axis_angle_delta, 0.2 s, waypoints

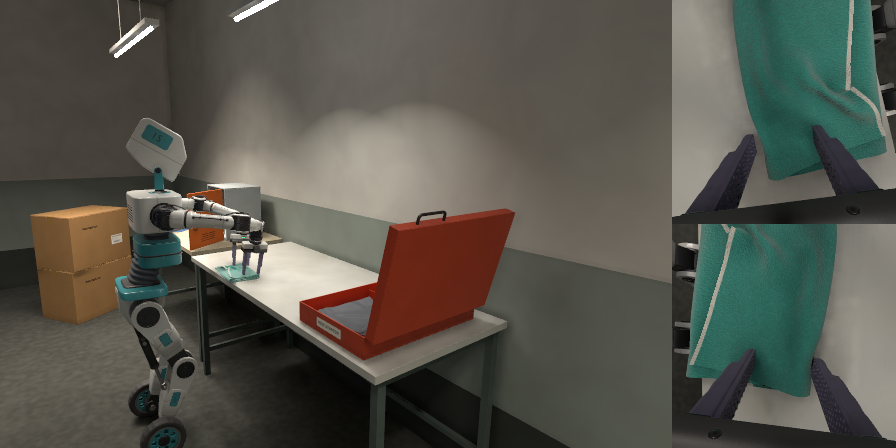R 478 -100 831, -11 14 -98, 99 -7 -12, 68. L 494 94 828, -14 -13 -98, -99 7 14, 68. Base. Camera -321 -2170 1512, 53 83 -19, 84 -54 1

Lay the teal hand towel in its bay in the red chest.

right position: 0.4 0.0 -0.1; rotation: 0.17 -0.99 -0.01 0.5
left position: -0.1 0.0 -0.1; rotation: -0.41 0.82 0.40 0.2
base: 0.0 0.0 0.0
